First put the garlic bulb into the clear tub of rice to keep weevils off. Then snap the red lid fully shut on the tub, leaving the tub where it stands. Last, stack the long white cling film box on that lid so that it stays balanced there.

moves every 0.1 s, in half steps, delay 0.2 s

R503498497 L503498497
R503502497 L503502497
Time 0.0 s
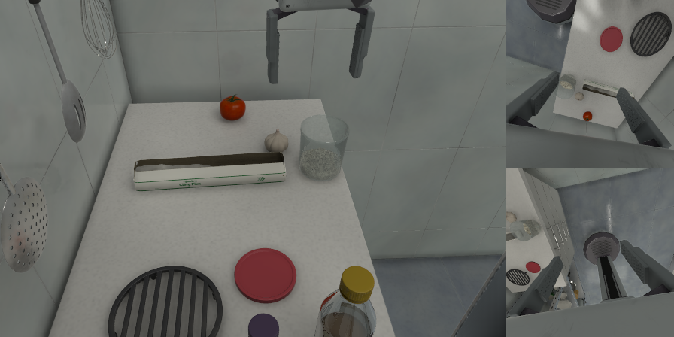C541 R620554420500600500599500514104e668483362 L521572379500600500401500486104e535492318

R503514497e495520504 L503514497e499516506
R503530497e495536504 L503528497e499532506
R503546497e495550504 L503544497e499546506
R502554499e497552505 L502554499e497552505
R503556497e497552505 L502556499e494554505
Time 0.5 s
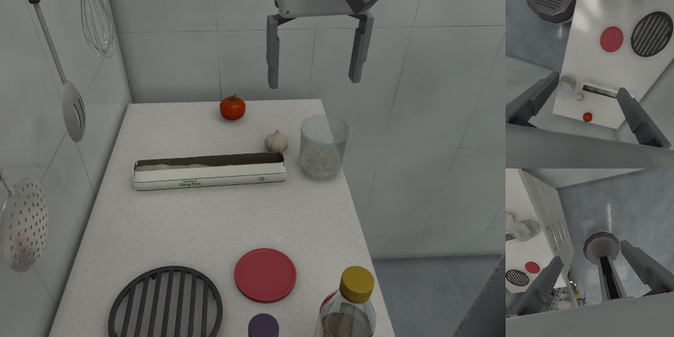C541 R620557420500600500599500514104e668486363 L521575379500600500401500486104e535494318

R503550497e497552505 L503550497e497550505
R503544497e497550505 L503542497e501548504
R503542497e495550504 L503540497e501546504
R503542497e495550504 L503540497e502546506
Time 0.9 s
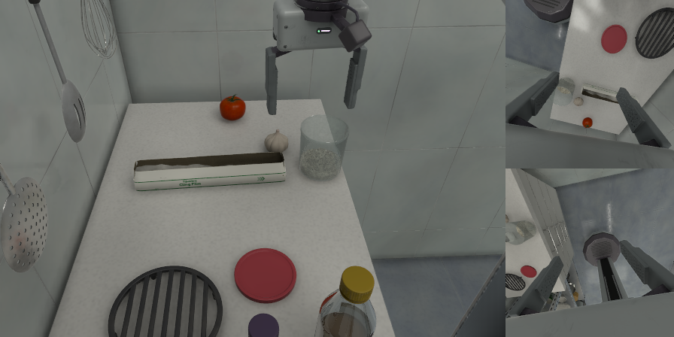C541 R620568420500600500599500514104e668495363 L521586379500600500401500486104e534504318

R503542497e495550504 L502542499e502546506
R502542499e495550504 L502544499e502546506
R503544497e495550504 L502544499e499548506
R503542497e495550504 L503542497e501546504
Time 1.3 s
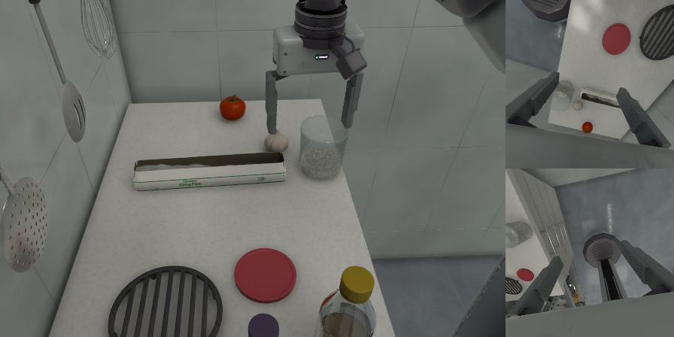C541 R620576420500600500599500514104e668504363 L521594379500600500401500486104e534513318

R503536497e496550501 L503534497e504542505
R502520499e494538499 L503518497e507530505
R503506497e496520501
L503498497
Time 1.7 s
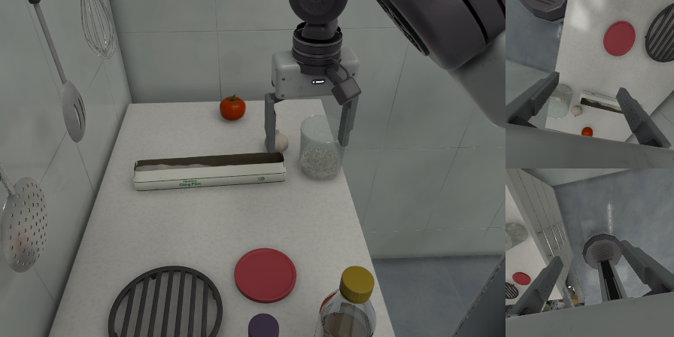C541 R620584420500600500599500514104e668513363 L521603379500600500401500486104e534521318

hold
hold
hold
L494510515504506499464
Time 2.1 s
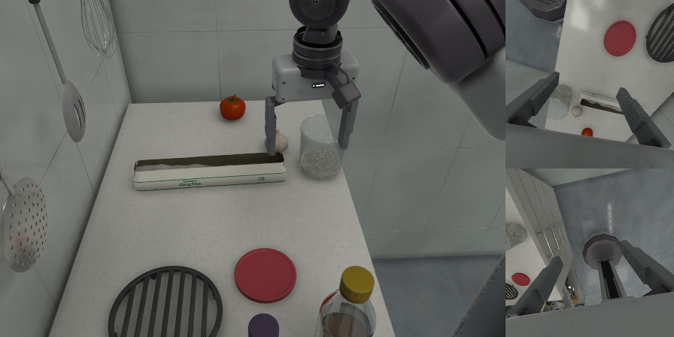C541 R621585420500600500599500514104e668514362 L521603379500600500401500486104e535523318

L484522534509512498500
L473536556513520497500
L467546571516526497500
L462552583520530496500
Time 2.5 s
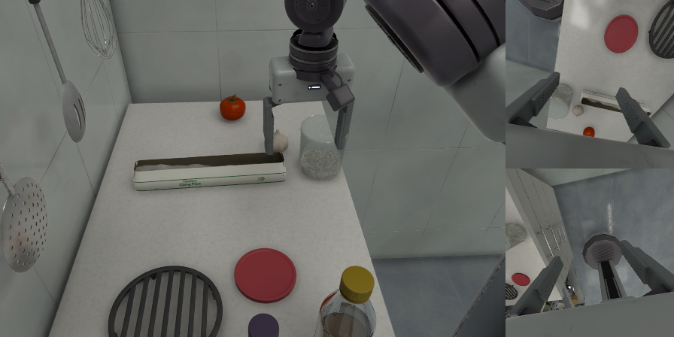C541 R621585420500600500599500514104e668514363 L520605382501600502401501490099e534524320

L460554587520530496500
L458554588522532495500
R503498497 L460554587523532497500
L467552586523532497500
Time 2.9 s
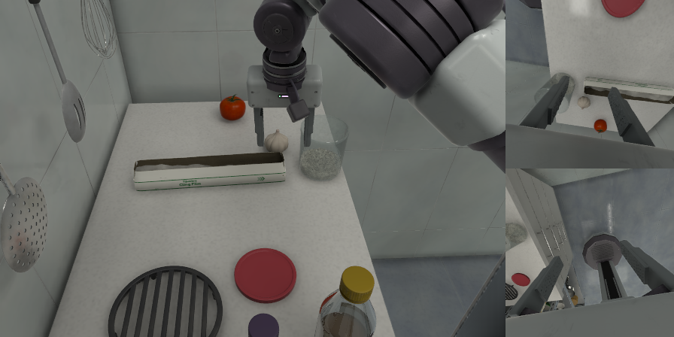C541 R620585420500600500599500514104e668514363 L513615397505599512400504508068e529532328

L477550591523532497500
L495544595523532497500
L510540598523532497500
L527532597522530495500
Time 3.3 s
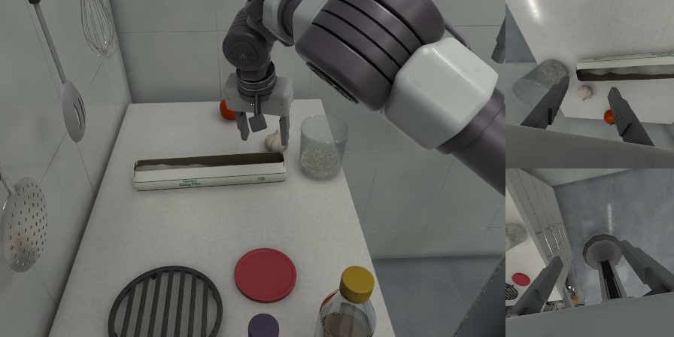C541 R620585420500600500599500514104e668514362 L506626414512596524405505530068e527542339

L535528593520530496500
L536522579517524496500
L528516560514518499500
L519506533509510498500
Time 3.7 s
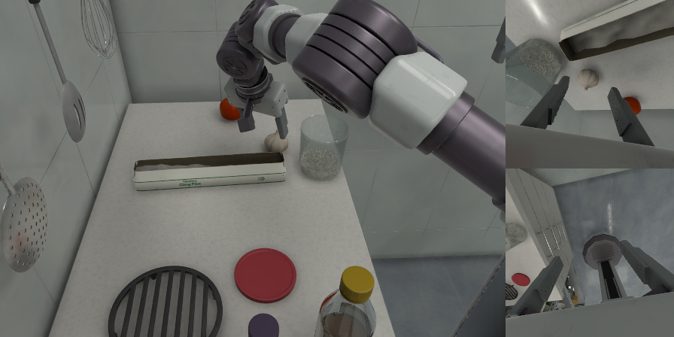C541 R620585420500600500599500514104e668514362 L509633432521592533413502549068e528552351

L510500512
hold
hold
hold
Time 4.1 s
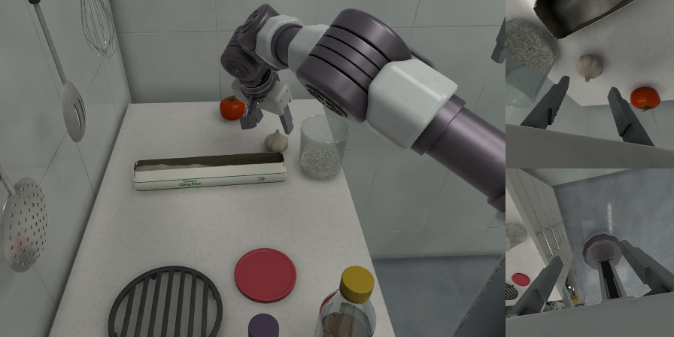C541 R620585420500600500599500514104e668514362 L512636441525590536418500557068e529557356

hold
hold
L505494496
hold
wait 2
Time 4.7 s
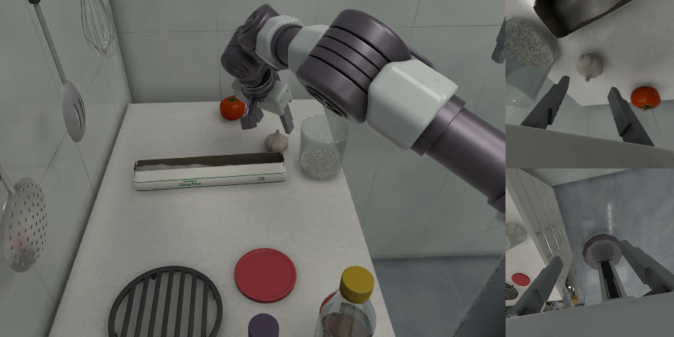C541 R620585420500600500599500514104e668514362 L512636441525590536418500557068e529557356

hold
L506510498
L507522496
L509536498
L509542498
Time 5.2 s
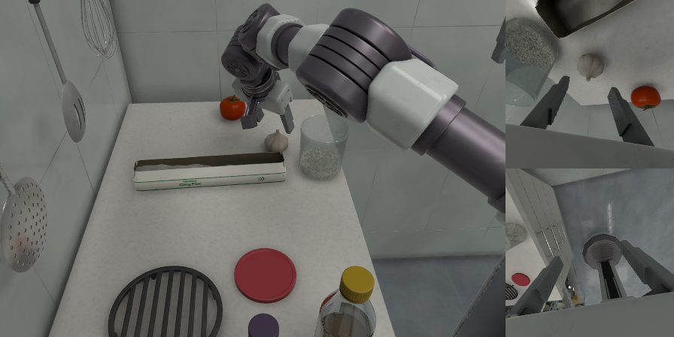C541 R620585420500600500599500514104e668514362 L513636441525590536418500557068e529557356

L509544498
L509538498
L506530498
L503520497
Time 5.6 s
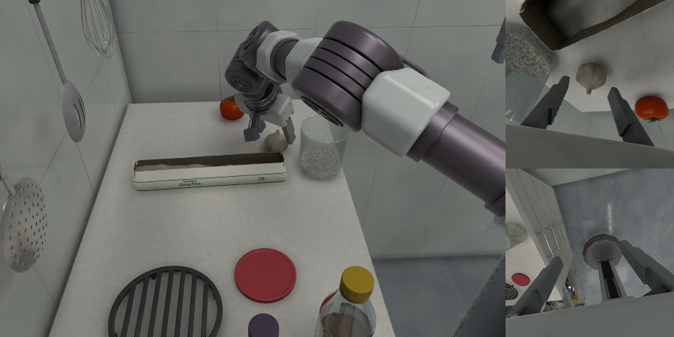C541 R620585420500600500599500514104e668514362 L514644441525590536418500557068e528561356

L502510499
hold
hold
hold
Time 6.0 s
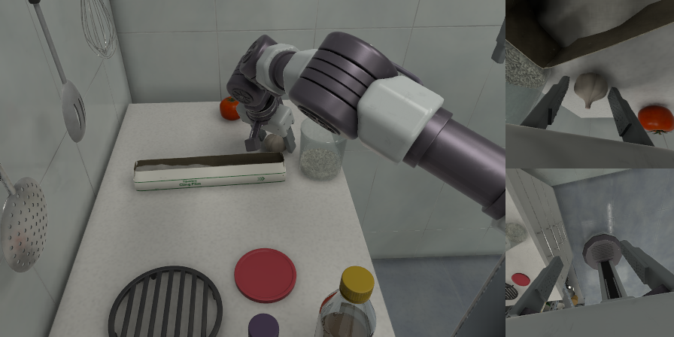C541 R620585420500600500599500514104e668514362 L514649441525590536418500557068e527564357

L503498497501502502483
hold
L503498497500500500500
hold
L503496497
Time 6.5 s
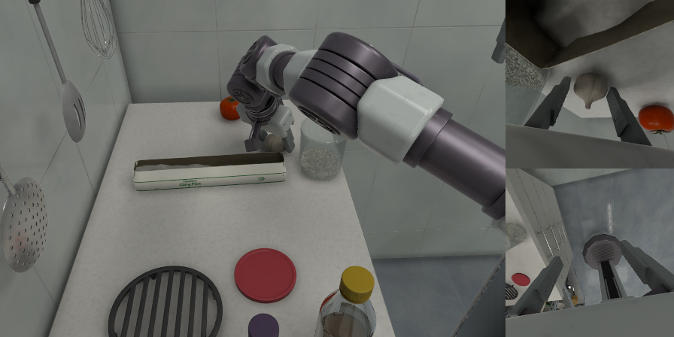C541 R620585420500600500599500514104e668514362 L514649441525590537418500557059e527564357

L503494497
L502488496500500500496
L502478496
L503464497
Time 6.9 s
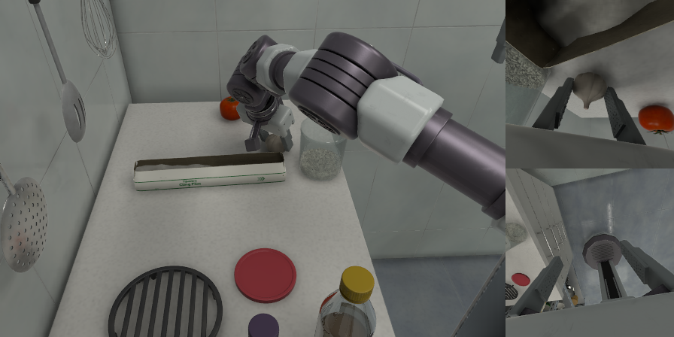C541 R620585420500600500599500514104e668514362 L514649441525590536418500557054e527564357

L503448497
L503434495
L505420493
L508414491497500503500
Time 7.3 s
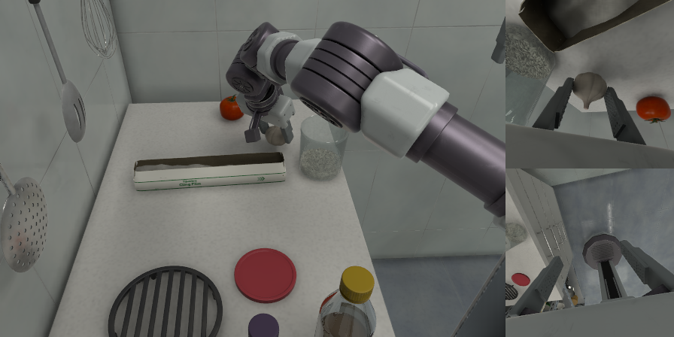C541 R620585420500600500599500514104e668514362 L514642441525590536418500557054e528560356

L517412486494500505500
L525418480489500509500
L537430472483500511500
L546446465480500514500
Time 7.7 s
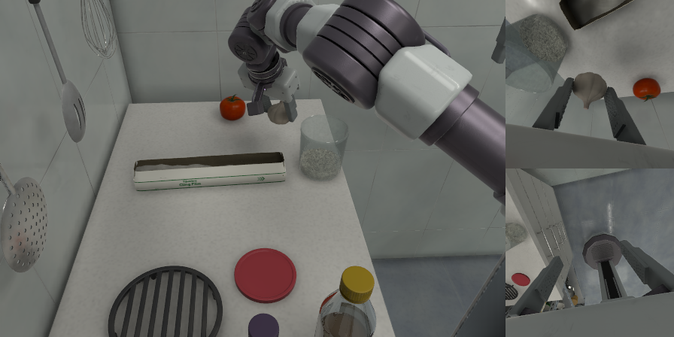C541 R620585420500600500599500514104e668514362 L516626439524591534418500557054e531551354

L555468457479502515500
L560484453479502515500
L562494449479500515500
L559498452480500514500e523480507
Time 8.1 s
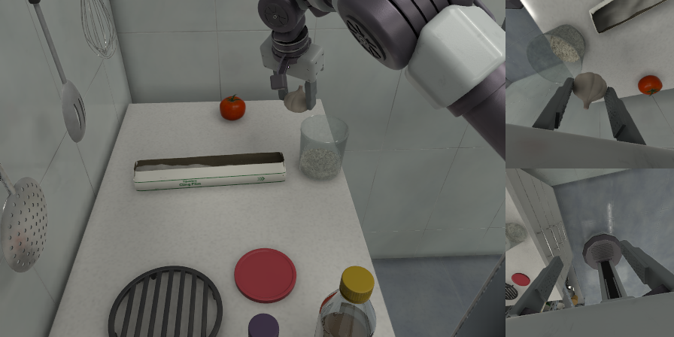C541 R621585420500600500599500514104e668514362 L525617432515596523418499557054e538539354

L551500458483500511500e513496510
L540500467486500509500e507504512
L525500480
hold
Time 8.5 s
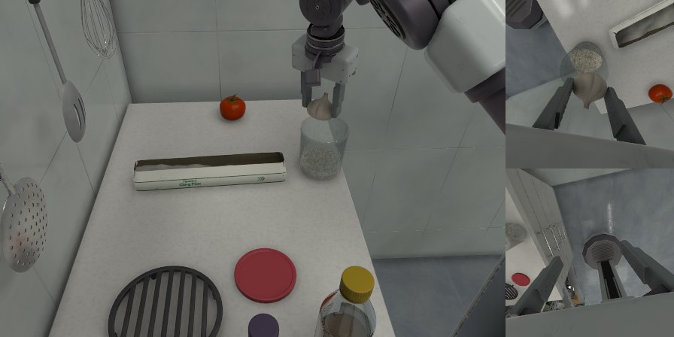C541 R621585420500600500599500514104e668514362 L535617424507599511418499557054e543533353

hold
hold
hold
hold
L502510499497500503500e502514519
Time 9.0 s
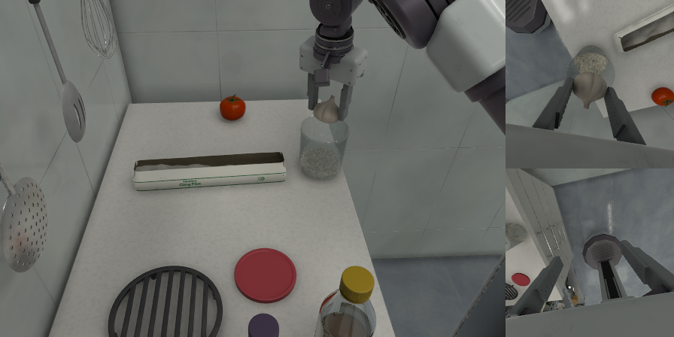C541 R620585420500600500599500514104e668514362 L537617423505599509418499557054e543533353

L502522499493500504500e503524529
L502538499491500505500e502536537
L502546499489500506500e502542540
L502556496491500508500e499544537
L503558497494500505500e500538531
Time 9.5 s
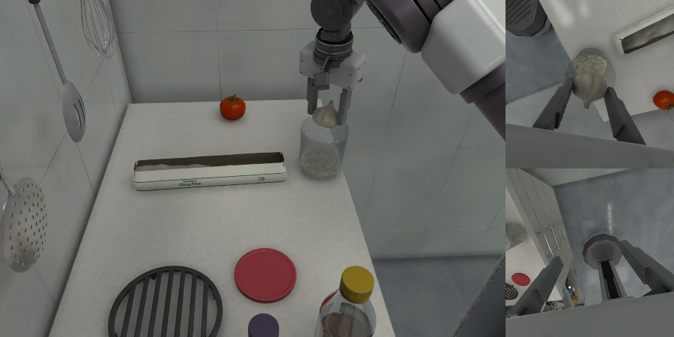C541 R620585420500600500599500514104e668514362 L537621423504600505418500557054e543536357

L503558497497500503500
L502556499
L502548499
L500540497
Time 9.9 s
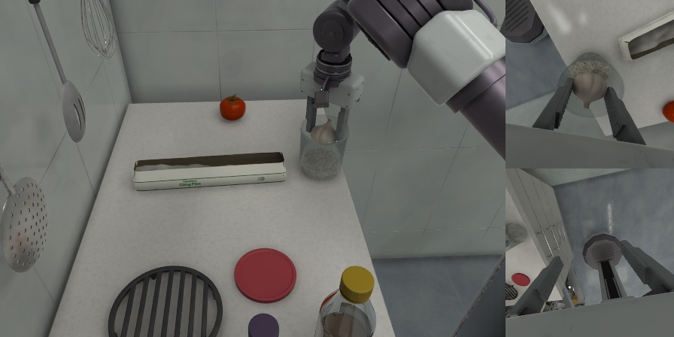C541 R620585420500600500599500514104e668515362 L537633423500600500418500557054e542543362

L503526497
L503516497
hold
L503500497
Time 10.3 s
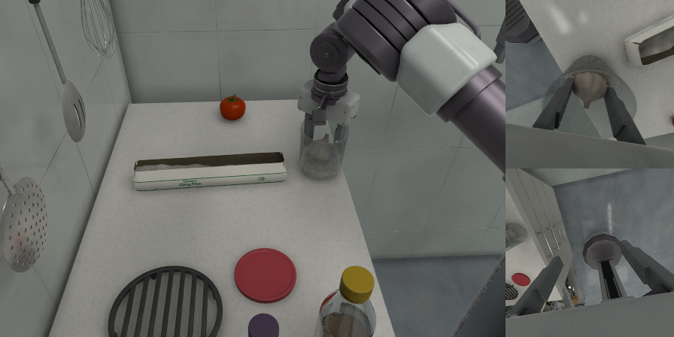C541 R620585420500600500599500514104e668514362 L536641423500600500418500557054e540547363

hold
hold
hold
hold
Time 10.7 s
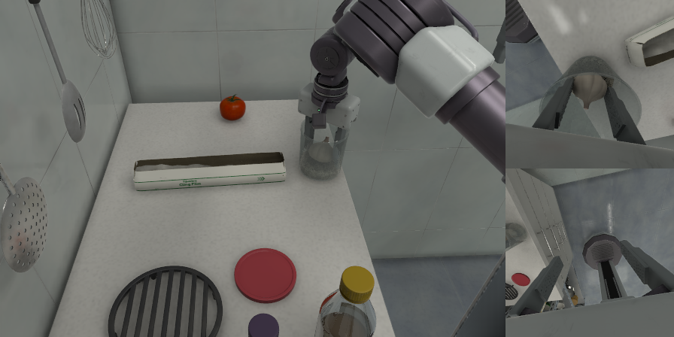C541 R620585420500600500599500514104e668514362 L537642423500600500418500557054e540548363

L502498499500500500510
L502498499500500500505
hold
hold
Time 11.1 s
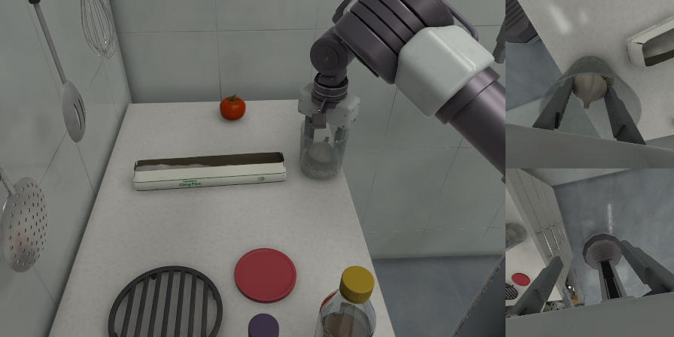C541 R620585420500600500599500514104e668515362 L537642423500600500418500557055e540548363

hold
hold
hold
L503498497500500500497
